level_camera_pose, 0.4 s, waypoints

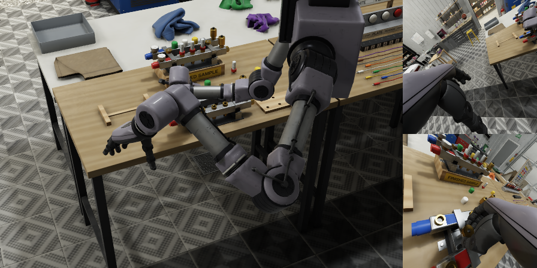R -63 1243 1805, 0 100 0, 40 0 91, 26, tips 15 26 124, 22 67 125, 5 67 125, -12 43 56, -28 40 50. L -172 877 1040, 0 100 0, 76 0 -65, 96, tips 15 12 123, 26 -105 124, 5 -106 125, -16 -106 122, -40 -102 103. Base. Camera 1335, 0 61 79, 100 1 0
R484811701500600500540500591026t500500500i500500500m500500500r500500500l500500500 L457719510500600500576500435096t500500500i500500500m500500500r500500500l500500500 B500500500

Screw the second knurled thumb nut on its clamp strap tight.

R484811701500600499460501592037t500495500i500506500m500506499r500499505l500499504
